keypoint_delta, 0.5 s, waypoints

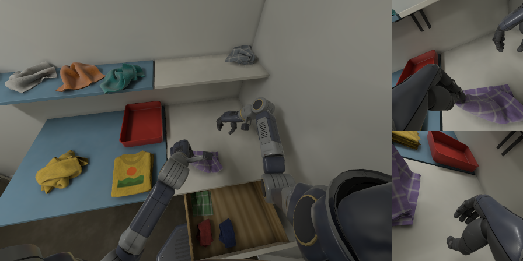R 150 615 478, -5 100 -1, -86 -3 51, 40, tips 15 19 124, 21 74 125, 4 74 125, -12 75 121, -28 76 109. L -25 571 311, 26 94 21, 26 14 -96, 0, tips 11 -52 121, 21 -44 123, 3 -54 129, -13 -47 122, -28 -49 110. Base. Head -10 52. Camera 1491, 0 79 61, 100 0 0

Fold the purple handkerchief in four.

R500500500496500502504500498t500500500i500500500m500500500r500500500l500501499 L499495498504501497502499505t510470481i497517491m502519490r500499500l500500500 B500500500
